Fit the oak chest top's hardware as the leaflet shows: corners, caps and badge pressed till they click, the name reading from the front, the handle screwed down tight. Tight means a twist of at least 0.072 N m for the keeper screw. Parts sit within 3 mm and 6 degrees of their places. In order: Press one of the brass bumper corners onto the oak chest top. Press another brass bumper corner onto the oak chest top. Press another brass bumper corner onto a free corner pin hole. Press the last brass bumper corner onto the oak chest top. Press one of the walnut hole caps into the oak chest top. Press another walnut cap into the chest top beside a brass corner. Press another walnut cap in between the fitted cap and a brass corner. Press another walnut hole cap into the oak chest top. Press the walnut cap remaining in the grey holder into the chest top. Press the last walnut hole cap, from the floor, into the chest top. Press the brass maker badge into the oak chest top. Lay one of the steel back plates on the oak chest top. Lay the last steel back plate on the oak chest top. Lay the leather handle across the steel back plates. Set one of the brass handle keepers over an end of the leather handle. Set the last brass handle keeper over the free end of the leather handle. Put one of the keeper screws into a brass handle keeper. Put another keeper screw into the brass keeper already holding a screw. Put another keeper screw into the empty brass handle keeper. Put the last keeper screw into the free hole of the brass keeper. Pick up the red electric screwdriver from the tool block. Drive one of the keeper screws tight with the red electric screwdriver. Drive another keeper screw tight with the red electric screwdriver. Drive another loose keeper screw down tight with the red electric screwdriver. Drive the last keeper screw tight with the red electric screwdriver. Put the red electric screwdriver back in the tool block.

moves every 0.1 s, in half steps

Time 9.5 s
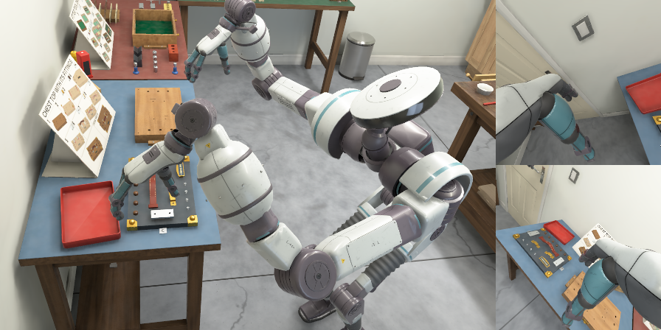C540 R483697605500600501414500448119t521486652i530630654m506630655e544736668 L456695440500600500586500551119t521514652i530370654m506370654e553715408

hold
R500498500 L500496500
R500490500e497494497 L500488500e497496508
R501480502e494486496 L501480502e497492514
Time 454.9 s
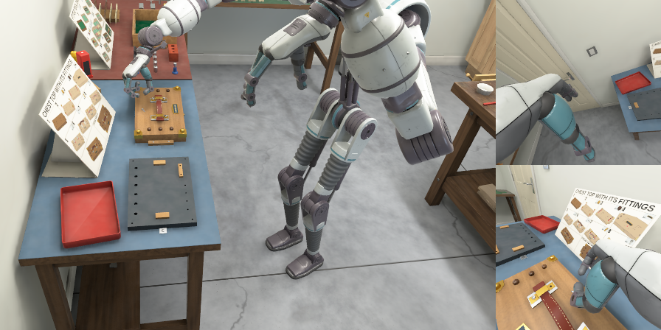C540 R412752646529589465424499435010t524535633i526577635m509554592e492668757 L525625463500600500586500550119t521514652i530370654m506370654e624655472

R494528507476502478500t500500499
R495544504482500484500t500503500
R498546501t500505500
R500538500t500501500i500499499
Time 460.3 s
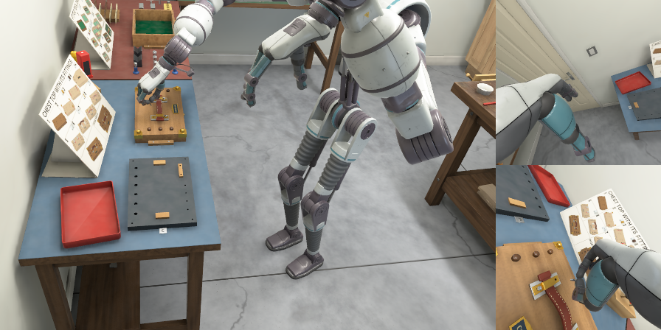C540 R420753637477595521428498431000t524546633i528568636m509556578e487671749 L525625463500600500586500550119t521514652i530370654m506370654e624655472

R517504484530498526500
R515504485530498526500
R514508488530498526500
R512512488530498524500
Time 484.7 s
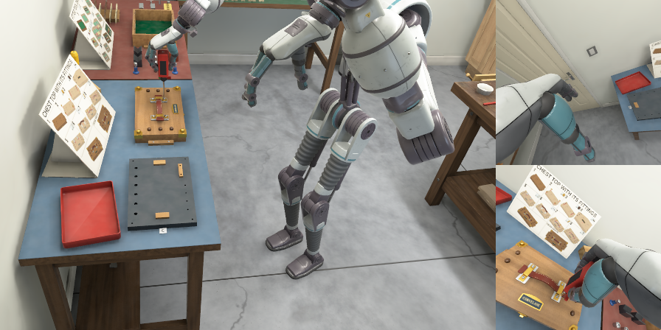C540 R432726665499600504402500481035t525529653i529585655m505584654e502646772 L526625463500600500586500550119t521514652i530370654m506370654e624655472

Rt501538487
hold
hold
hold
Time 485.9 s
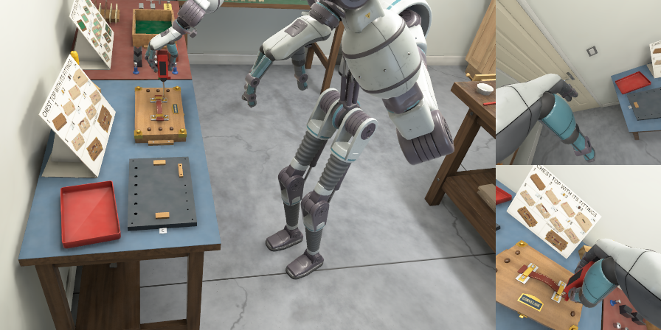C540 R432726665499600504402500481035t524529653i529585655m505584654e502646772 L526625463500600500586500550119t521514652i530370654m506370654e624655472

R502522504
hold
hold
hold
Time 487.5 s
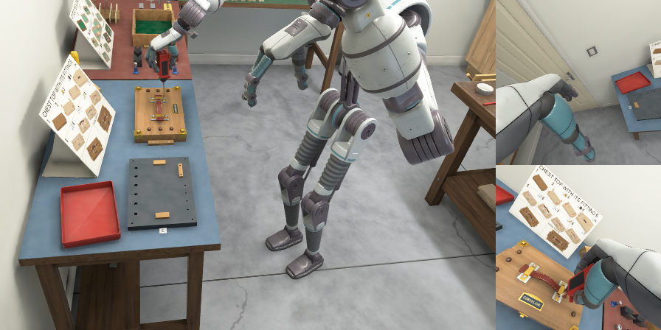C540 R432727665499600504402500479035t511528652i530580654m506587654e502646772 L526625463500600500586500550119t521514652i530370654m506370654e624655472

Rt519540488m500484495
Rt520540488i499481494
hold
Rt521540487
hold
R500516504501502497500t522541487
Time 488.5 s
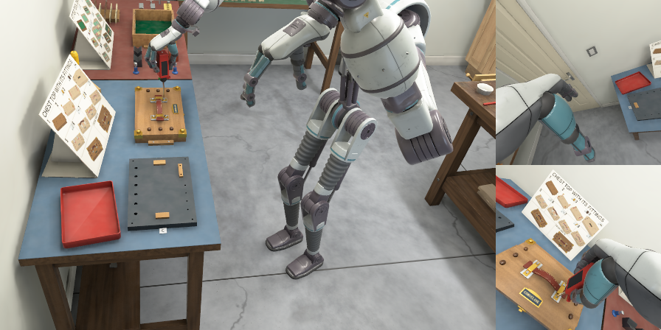C540 R432727666499600504405500468036t518528653i530582654m507586654e505644774 L525625463500600500586500550119t521514652i530370654m506370654e624655472

R503492501500474500500t518541486i498478492m499486495
R504490498500476500500
R504484498500482500500
R503474497500490500500t511539486i500475492m501489496
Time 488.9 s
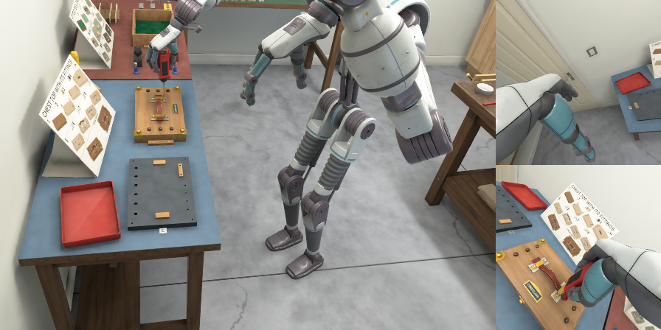C540 R432726666498600504415501447035t527529653i528585655m505584654e507643776 L525625464500600500586500550119t521514652i530370654m506370654e624655472

R502460484t499538487i501474492
R504448468
R510454452500514500500
R515494444501526497500e454520463
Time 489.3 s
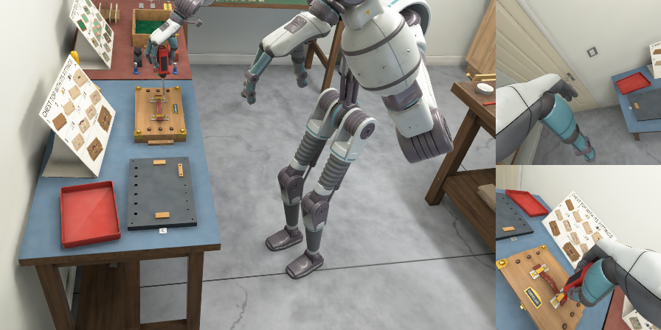C540 R433719660498600503414500448035t525529653i529585655m505584654e504643774 L526624464500600500586500550119t521514652i530370654m506370654e624655472

R511504433501532497500e445532451
R507502430500534500500e440536440
R511504433500534500500t502537487m501488496
R515504437502532499500
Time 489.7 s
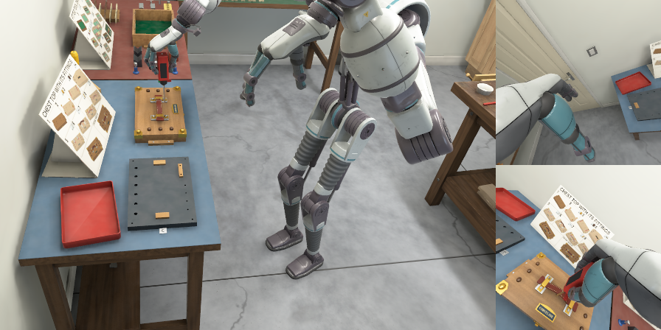C540 R434719648499600503405500467035t525529653i530585655m506585654e493650763 L525625463500600500586500550119t521514652i530370654m506370654e624655472

R517506437502522499500
R515512437503512501500
R510516452
R506512467500502500500t503537487
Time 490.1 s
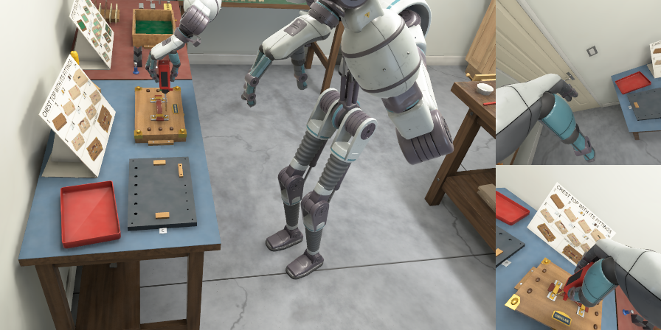C540 R438721634500600504402501481035t525529653i530585655m506585654e484657750 L525625463500600500586500550119t521514652i530370654m506370654e624655472

R503506486
hold
R503498501
hold
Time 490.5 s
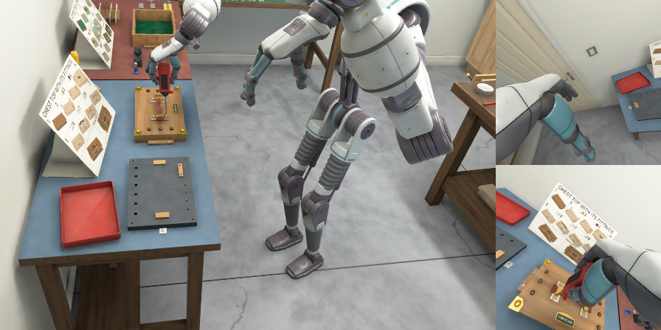C540 R438722632500600504402501482035t526529653i530585655m506584654e483658749 L525625464500600500586500550119t521514652i530370654m506370654e624655472

Rt504537487
hold
R500502500503498501500
R502508499506498504500
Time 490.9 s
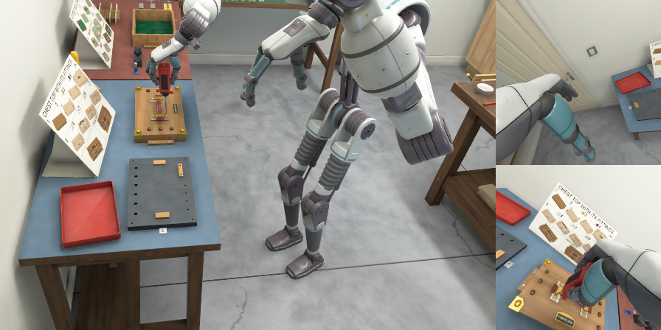C540 R438722632500600504402501481035t528529653i530585655m506584654e483658749 L525625463500600500586500550119t521514652i530370654m506370654e624655472

R504510498507500506500
R504510500
R502510499503500501500
R500512500
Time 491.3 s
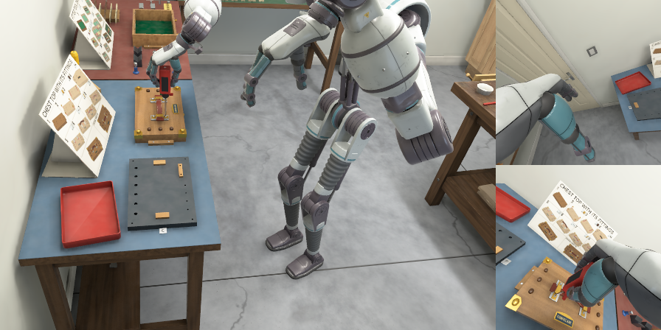C540 R438725632497600507402498481035t528529653i530585655m506584654e482660747 L525625463500600500586500550119t521514652i530370654m506370654e624655472

R501516502e499500498
R501522502
R499526503
Rt498537487
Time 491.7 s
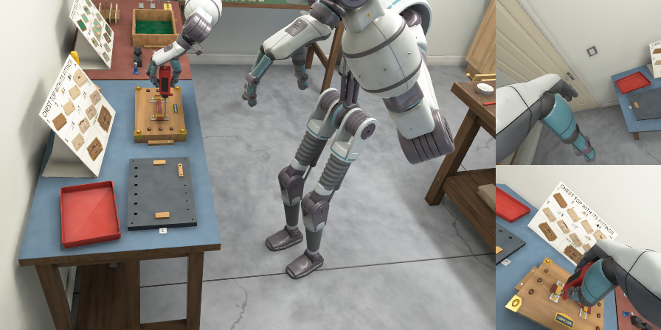C540 R438725632496600507402497481034t528529653i530585655m506583654e482659747 L526625463500600500586500550119t521514652i530370654m506370654e624655472

hold
hold
R500524504
hold
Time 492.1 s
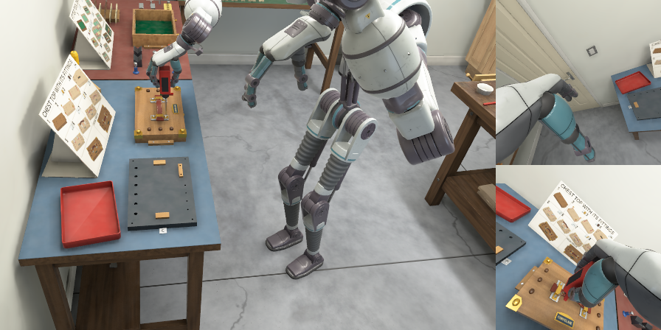C540 R438725632496600507402498481035t525530653i530585655m506585654e482660747 L526625463500600500586500550119t521514652i530370654m506370654e624655472

hold
R500526504
hold
hold
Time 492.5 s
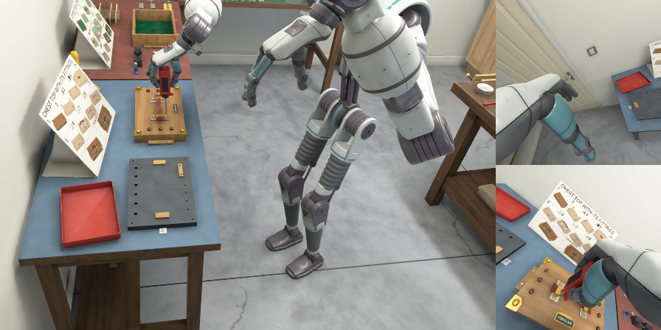C540 R438725632496600507402498481035t524530653i530585655m506585654e482660747 L526625463500600500586500550119t521514652i530370654m506370654e624655472

hold
hold
R502524504
hold
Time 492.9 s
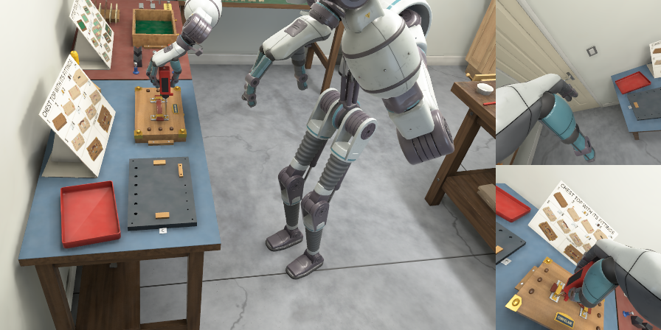C540 R438726632496600507402498481035t524529653i530585655m506585654e482660747 L526625463500600500586500550119t521514652i530370654m506370654e624655472

hold
hold
hold
R500524504
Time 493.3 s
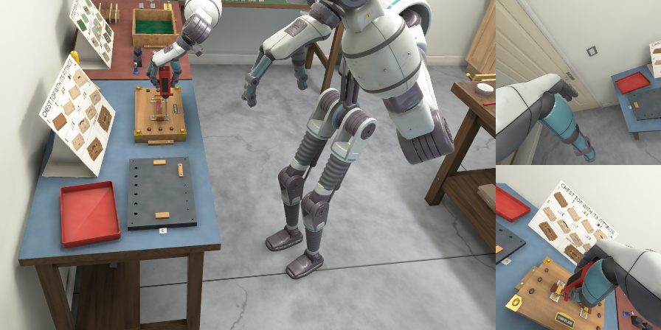C540 R438726632496600507402498481035t524529653i530585655m506585654e482660747 L526625463500600500586500550119t521514652i530370654m506370654e624655472

hold
hold
hold
hold
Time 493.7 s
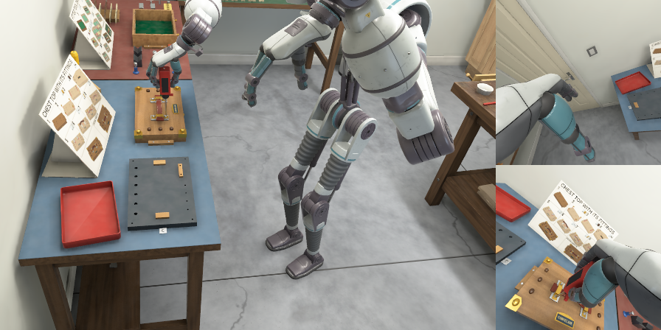C540 R438726632496600507402498481035t524529653i530585655m506585654e482660747 L526625463500600500586500550119t521514652i530370654m506370654e624655472

hold
hold
hold
R499522503502500499500
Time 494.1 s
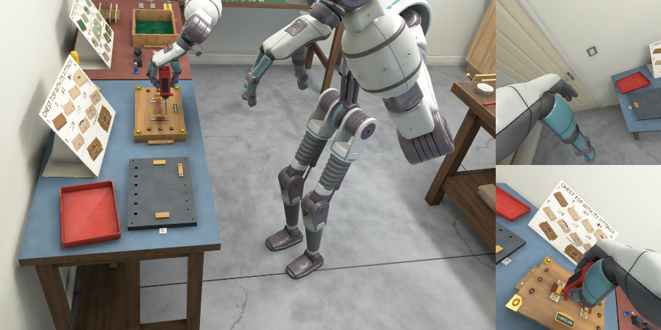C540 R438727632497600507402498481035t524529653i530585655m506585654e482660747 L526625463500600500586500550119t521514652i530370654m506370654e624655472

hold
hold
hold
hold
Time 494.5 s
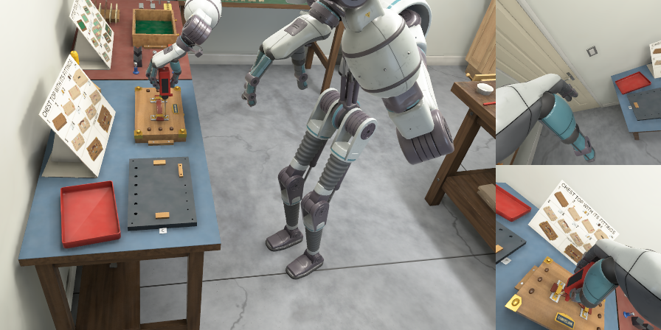C540 R438727632496600508402498480036t520529653i530584655m506586654e482660747 L526625463500600500586500550119t521514652i530370654m506370654e624655472

hold
hold
Rt512538488i499478492m499485495
Rt516539488i499480493m499484495
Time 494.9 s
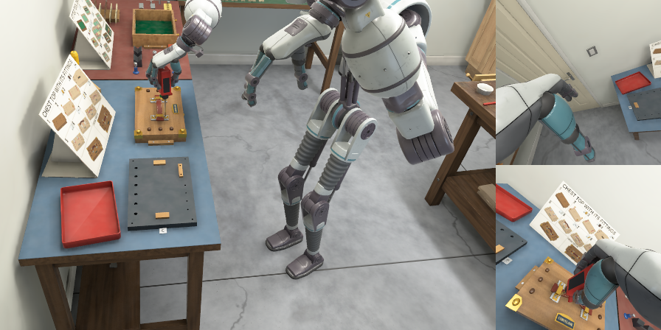C540 R438727632496600507402497479036t512528652i530580654m507587654e482660747 L526625463500600500586500550119t521514652i530370654m506370654e624655472

Rt519540488i499482494
hold
Rt520540487
Rt521541487
R500514504501504497500
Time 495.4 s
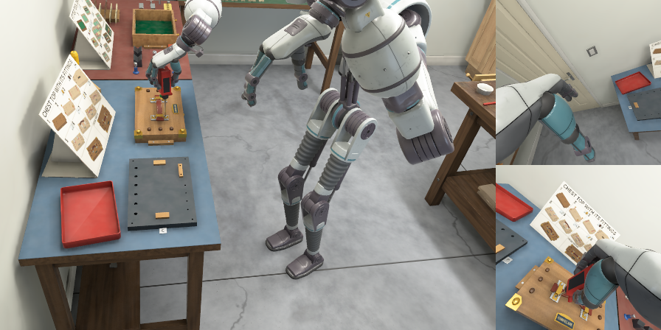C540 R438727632496600508402498478036t513528652i530580654m507587654e482660747 L526625463500600500586500550119t521514652i530370654m506370654e624655472

R500506506501492497500t522541487
R502498506502480499500
R502494504500474500500t522541486i499480493
R503494501500474500500
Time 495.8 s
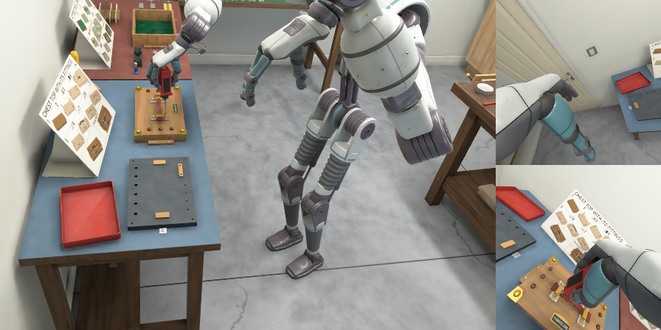C540 R438727632495600508407498464036t520528653i531582654m506586654e485658751 L525625463500600500586500550119t521514652i530370654m506370654e624655472

R503494501500472500500
R504492500500474500500
R503484501498482501500t511540486i498476492m500488496
R501476497498490501500
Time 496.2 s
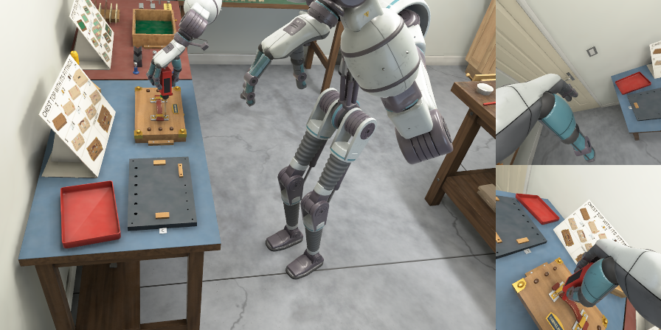C540 R439726633494600507417498445035t529529653i529585655m506584654e487656755 L525625463500600500586500550119t521514652i530370654m506370654e624655472

R491468495498500501500t498538487i499475492
R480462493498510501500
R477462492498522501500e483492479
R483498496501530497500
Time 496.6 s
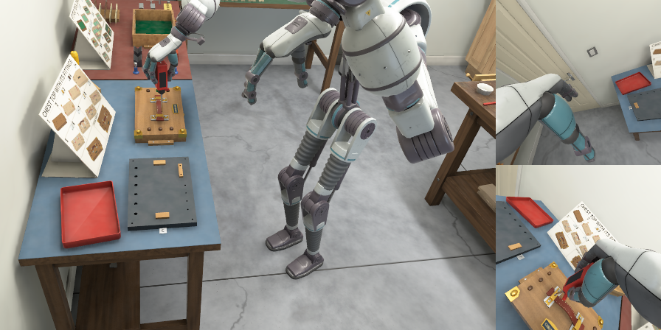C540 R435720632494600506412498453035t526529653i529585655m506584654e486654754 L526624464500600500586500550119t521514652i530370654m506370654e624655472

R479508496501534497500
R474504496502536499500
R479504496500534500500
R483502496500530500500
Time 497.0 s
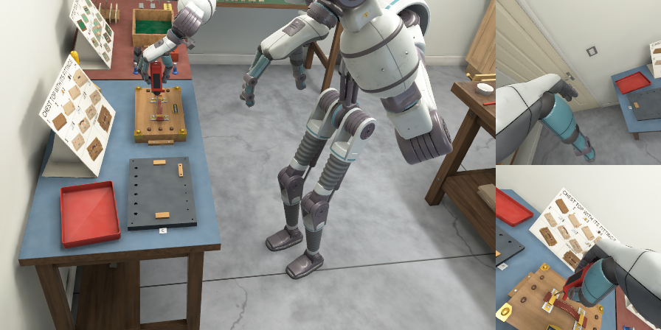C540 R430721631497600507403498476035t526529653i529585655m506584654e481657747 L525625463500600500586500550119t521514652i530370654m506370654e624655472

R481502497502518499500
R479502496
R486502497
R494502500501500502500
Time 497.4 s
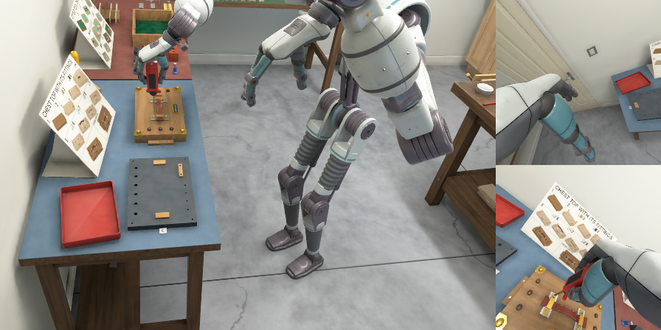C540 R426722630497600508402499481035t526529653i529585655m506584654e479659743 L525625463500600500586500550119t521514652i530370654m506370654e624655472

R500500500
Rt502538487
hold
hold
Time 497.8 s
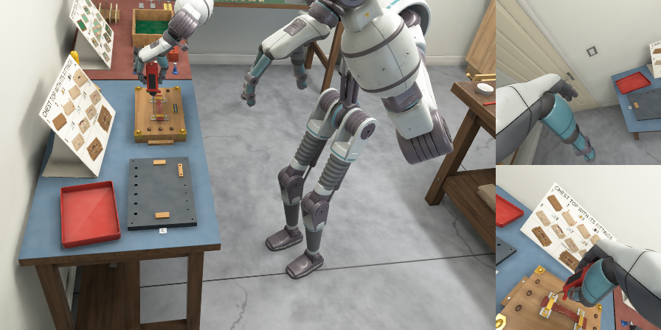C540 R426722630497600508402498481035t526529653i529585655m506584654e479659743 L525625463500600500586500550119t521514652i530370654m506370654e624655472

hold
R502500499
hold
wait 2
R500506500502500499500
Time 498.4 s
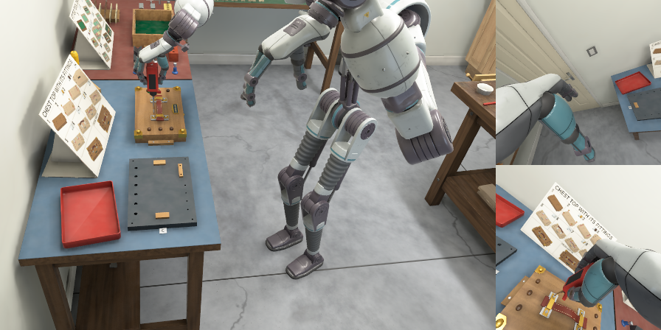C540 R427722630497600508402498481035t526529653i529585655m506584654e479659743 L525625463500600500586500550119t521514652i530370654m506370654e624655472

R500514500504500500500
R499516498504500500500
R499512498
R500510500
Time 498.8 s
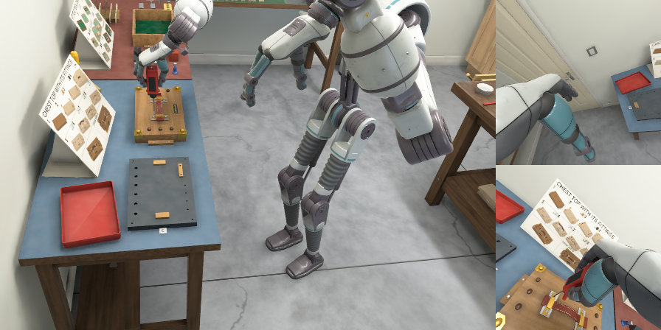C540 R426725630497599510402499481035t526529653i529585655m506584654e479660742 L525625463500600500586500550119t521514652i530370654m506370654e624655472

R501514502
R499520503t503538487e499500498
R499524503
R499526503
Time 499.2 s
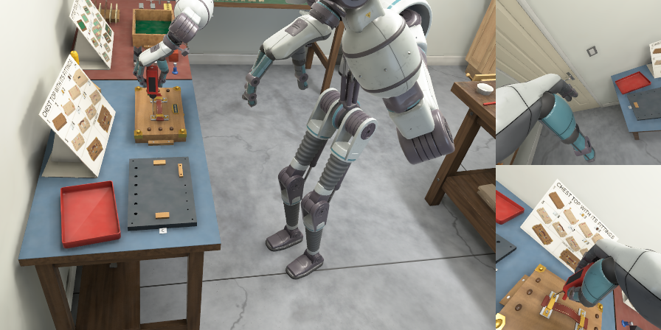C540 R426725630496599509402498481035t527529653i529585655m506584654e479660742 L526625463500600500586500550119t521514652i530370654m506370654e624655472

Rt499537487
hold
hold
hold
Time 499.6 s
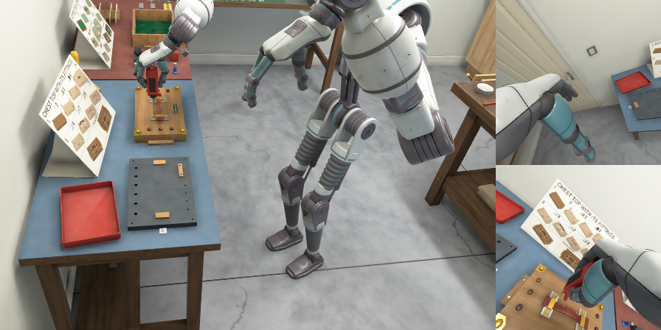C540 R427725629496599510402498481035t525529653i529585655m505584654e479660742 L526625463500600500586500550119t521514652i530370654m506370654e624655472

R498524505
hold
hold
hold
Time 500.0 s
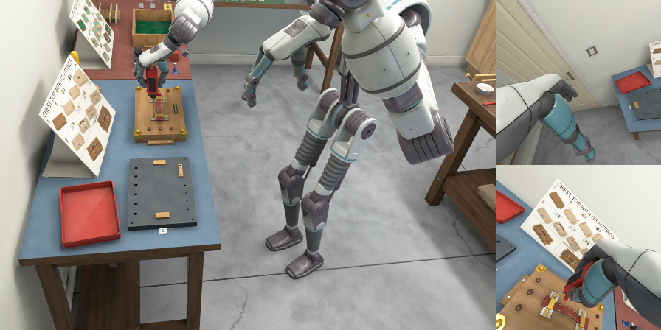C540 R427726630496599510402498481035t525529653i529585655m505584654e479660742 L526625463500600500586500550119t521514652i530370654m506370654e624655472

R500524504
hold
hold
hold
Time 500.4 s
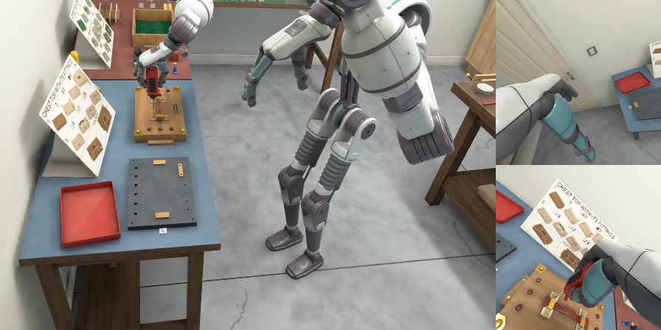C540 R427726629496599510402498481035t525529653i529585655m505584654e479660742 L526625463500600500586500550119t521514652i530370654m506370654e624655472

R498524505
hold
hold
hold
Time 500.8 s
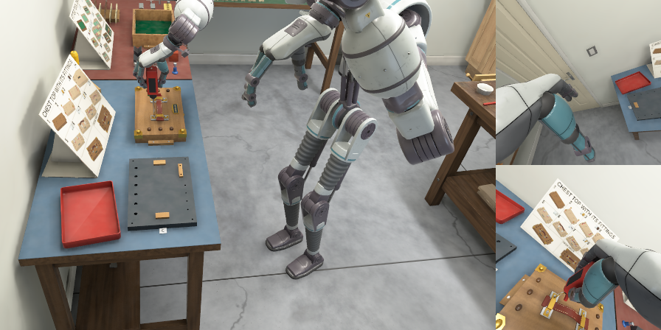C540 R426726630496599510402498481035t524529653i529585655m505584654e479660742 L526625463500600500586500550119t521514652i530370654m506370654e624655472

hold
R500524504
hold
hold
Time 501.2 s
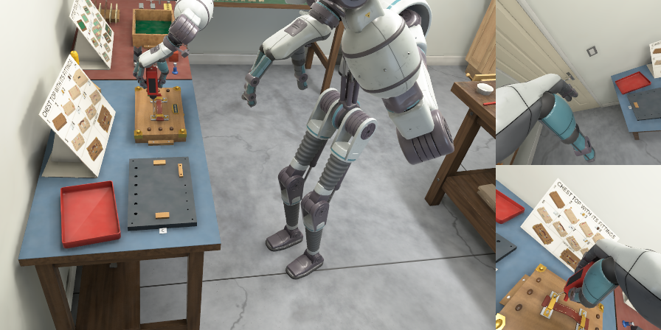C540 R427726630496599510402498481035t524529653i529585655m505584654e479660742 L526625463500600500586500550119t521514652i530370654m506370654e624655472

hold
hold
hold
hold
